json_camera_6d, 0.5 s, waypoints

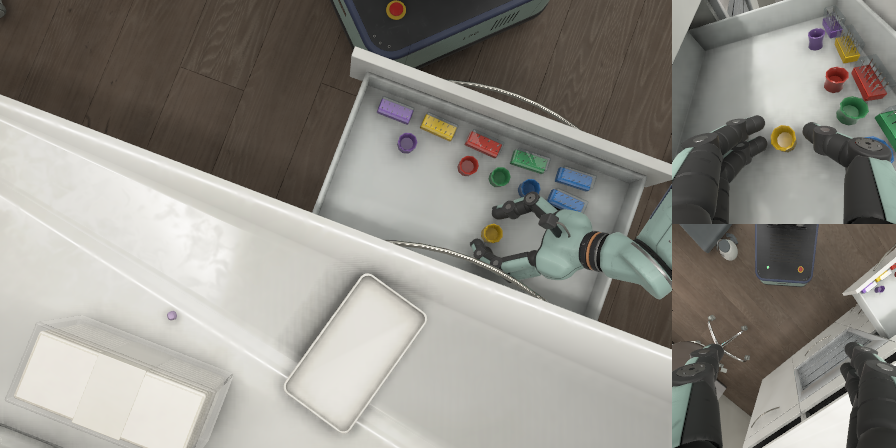R -228 -540 761, 0 8 100, 41 91 -7, 152, tips 0 -92 177, 15 90 178, -15 90 178. L 270 13 1191, -64 -15 75, 44 -87 21, 48, tips 0 36 176, 15 -34 178, -15 -34 178. Camera 1218, 1 -8 -100
{"right": {"position": [-0.228, -0.540, 0.761], "rotation": [0.912, -0.408, 0.036, 0.409, 0.910, -0.068], "gripper": 0.152, "thumb": [0.000, -0.092, 0.177], "index": [0.015, 0.090, 0.178], "middle": [-0.015, 0.090, 0.178]}, "left": {"position": [0.270, 0.013, 1.191], "rotation": [-0.626, -0.466, -0.625, 0.441, -0.873, 0.209], "gripper": 0.048, "thumb": [0.000, 0.036, 0.176], "index": [0.015, -0.034, 0.178], "middle": [-0.015, -0.034, 0.178]}}

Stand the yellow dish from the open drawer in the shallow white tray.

{"right": {"position": [-0.228, -0.541, 0.761], "rotation": [0.912, -0.408, 0.036, 0.409, 0.910, -0.068], "gripper": 0.152, "thumb": [0.000, -0.092, 0.177], "index": [0.015, 0.090, 0.178], "middle": [-0.015, 0.090, 0.178]}, "left": {"position": [0.270, 0.014, 1.191], "rotation": [-0.627, -0.467, -0.624, 0.441, -0.872, 0.210], "gripper": 0.026, "thumb": [0.000, 0.024, 0.176], "index": [0.015, -0.022, 0.178], "middle": [-0.015, -0.022, 0.178]}}
